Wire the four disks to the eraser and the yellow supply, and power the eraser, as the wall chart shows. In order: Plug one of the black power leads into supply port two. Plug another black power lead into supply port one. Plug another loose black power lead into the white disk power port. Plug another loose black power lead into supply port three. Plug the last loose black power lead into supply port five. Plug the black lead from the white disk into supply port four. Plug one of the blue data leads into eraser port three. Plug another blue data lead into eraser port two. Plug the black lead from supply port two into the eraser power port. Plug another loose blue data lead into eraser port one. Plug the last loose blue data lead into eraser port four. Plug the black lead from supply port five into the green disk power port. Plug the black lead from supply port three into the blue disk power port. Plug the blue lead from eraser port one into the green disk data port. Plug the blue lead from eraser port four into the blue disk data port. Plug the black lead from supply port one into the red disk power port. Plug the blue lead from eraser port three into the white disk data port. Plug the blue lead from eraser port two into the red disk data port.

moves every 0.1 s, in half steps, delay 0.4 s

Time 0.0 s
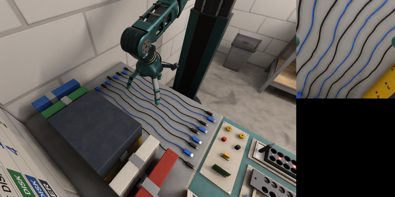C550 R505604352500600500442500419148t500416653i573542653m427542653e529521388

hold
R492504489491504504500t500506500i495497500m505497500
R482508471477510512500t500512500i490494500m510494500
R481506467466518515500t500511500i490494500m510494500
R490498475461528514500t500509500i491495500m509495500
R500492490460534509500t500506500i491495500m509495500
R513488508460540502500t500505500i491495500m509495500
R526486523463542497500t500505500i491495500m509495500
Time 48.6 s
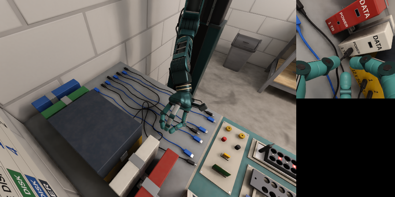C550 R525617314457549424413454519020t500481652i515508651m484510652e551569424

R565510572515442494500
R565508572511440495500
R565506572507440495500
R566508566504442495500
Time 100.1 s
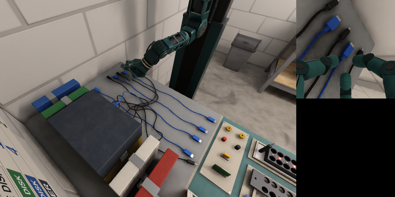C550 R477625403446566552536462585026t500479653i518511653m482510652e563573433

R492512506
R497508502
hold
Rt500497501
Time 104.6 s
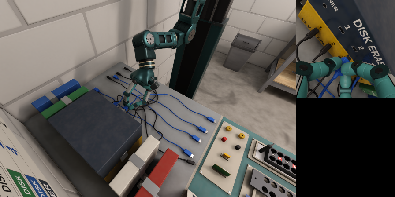C550 R485606331449565444414462534005t500485652i501501646m486508652e545572415

R491500487
R494500492
R494498492
R495498493
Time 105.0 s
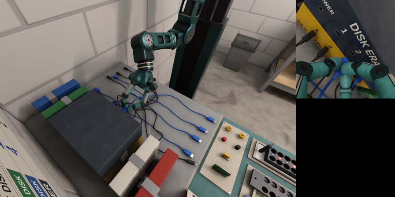C550 R483606328449564443414462534005t500485652i501501646m486508652e543572414

R495500493
Rt500511495i498499499m514492492
Rt500512495i496498498m516492491
Rt500514494i495497497m518491490
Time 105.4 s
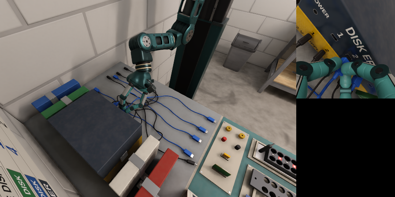C550 R481606327449564442414462534005t500485652i501501646m486508652e542572412

Rm518491490
R497500495t500516492i493496495m520489488
R493498493498496501500t500517491i491495493m522488486
R491498491498494501500m522488486
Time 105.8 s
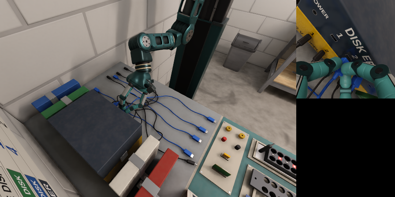C550 R481606327449564442414462534005t500485652i501501646m486508652e541571412

R490504490500492500500m523488486
R489510488501492502500m523488486
R488502486
R488492486
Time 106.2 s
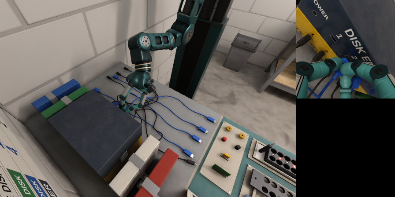C550 R481606326450564441413462532004t500485652i500500645m486508652e541571412

R488498486498498501500
R489510488
R489504488498500501500t500518491i493496496m522488486
R490492485
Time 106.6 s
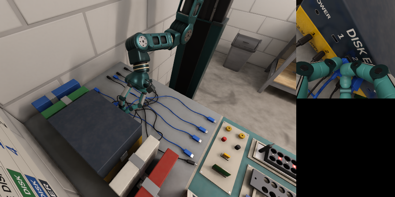C550 R481606326452564440412462528004t500485652i500500645m486508652e540571411

R490498485
R488510486
R488504486
R488494486
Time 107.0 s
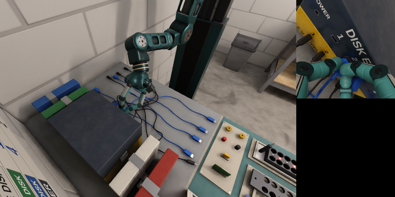C550 R481606326453564439412462528004t500485652i499500644m486508652e539571410

R487500485
R489512488
R490504490
R491496491
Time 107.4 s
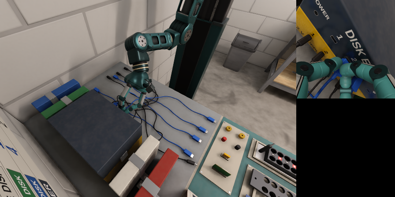C550 R480606325453564439412462528004t500485652i499500645m486508652e539571410

R490502490i492496494
R490510490
R491508491
R492502489
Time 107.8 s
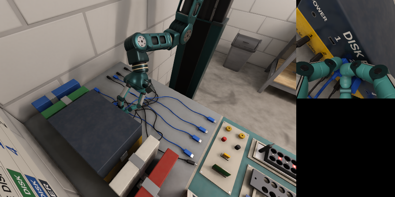C550 R480606325453564439412462528004t500485652i499500645m486508652e539571410

hold
hold
hold
R498502497t500509496i496498498m510494495
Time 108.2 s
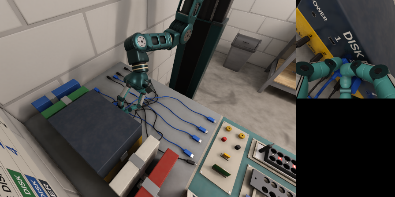C550 R480606325453564439412462528004t500485652i499500644m486508652e538570410

R501500502t500501500i499500500m501500500
R503500505t500499500i501501500m499500500
R506500508t500499500i502501500m499501500
R510496515t500498499i503502500m499501499
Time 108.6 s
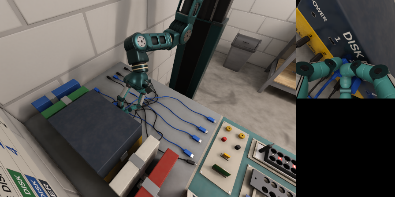C550 R480606325453564439412462528004t500485652i499500644m486508652e538570410

R517490520t500498499i503502500m498501499
R522478528t500495499i511506504m495503499
R524472534500502500500t500497500i512507506m497502500
R517478535500508500500i512507507m499500501
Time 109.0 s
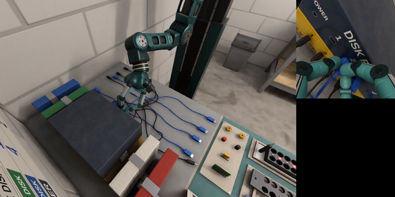C550 R481606326453564439412461528007t500483653i500500644m484509653e540571411

R509490538500516500500i509505505
R506496554500532500500
R505498574500544500500i503502501
R500500588500554500500
